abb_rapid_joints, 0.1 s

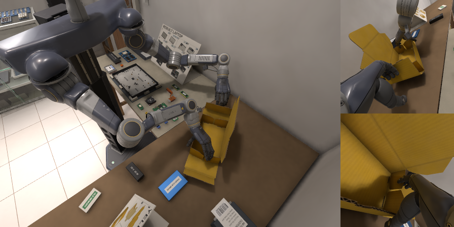R joints -7 65 -90 56 21 -88 69, 582 -11 53, 4 -46 -89, 99 -8 9, 96, tips 13 -14 121, 23 106 124, 1 111 124, -12 103 122, -28 102 103. L joints 50 51 -44 58 82 -87 -77, 553 302 105, 10 -22 -97, -40 88 -24, 58, tips 15 -11 124, 21 -84 126, 4 -84 125, -13 -85 121, -27 -83 111. Torso joints 603. Base. Camera 648 -389 805, -32 53 -78, 87 50 -2
T_ROB_R: MoveAbsJ [-7.1,65.3,-90.0,55.8,21.0,-87.7,69.3], vmax, fine, tool0;
T_ROB_R: g_MoveTo 96.0;
T_ROB_R: Set_thumb [12.7,-14.1,121.3];
T_ROB_R: Set_index [22.7,105.8,123.8];
T_ROB_R: Set_middle [0.8,110.5,123.6];
T_ROB_R: Set_ring [-12.1,103.4,121.9];
T_ROB_R: Set_little [-28.4,102.1,103.5];
T_ROB_L: MoveAbsJ [50.4,50.6,-43.6,57.9,82.4,-87.3,-77.3], vmax, fine, tool0;
T_ROB_L: g_MoveTo 58.3;
T_ROB_L: Set_thumb [15.2,-10.9,124.4];
T_ROB_L: Set_index [20.6,-84.1,125.6];
T_ROB_L: Set_middle [3.9,-84.2,125.1];
T_ROB_L: Set_ring [-12.5,-84.7,121.5];
T_ROB_L: Set_little [-26.9,-83.2,110.8];
Set_torso [603.1];
Set_base [0.0,0.0,0.0];

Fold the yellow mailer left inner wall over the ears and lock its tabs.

T_ROB_R: MoveAbsJ [-7.5,65.2,-90.0,54.9,21.4,-87.4,69.0], vmax, fine, tool0;
T_ROB_R: Set_thumb [14.7,-12.7,122.3];
T_ROB_R: Set_index [21.2,107.1,123.3];
T_ROB_R: Set_middle [4.1,107.9,124.9];
T_ROB_R: Set_ring [-12.1,103.2,121.9];
T_ROB_R: Set_little [-28.3,102.3,104.0];
T_ROB_L: MoveAbsJ [48.5,49.2,-43.1,59.0,82.9,-86.1,-76.8], vmax, fine, tool0;
T_ROB_L: g_MoveTo 60.1;
T_ROB_L: Set_thumb [15.2,-8.7,124.3];
T_ROB_L: Set_index [20.6,-84.8,125.6];
T_ROB_L: Set_middle [3.9,-84.1,125.1];
T_ROB_L: Set_ring [-12.6,-84.8,121.4];
T_ROB_L: Set_little [-27.6,-86.6,109.4];
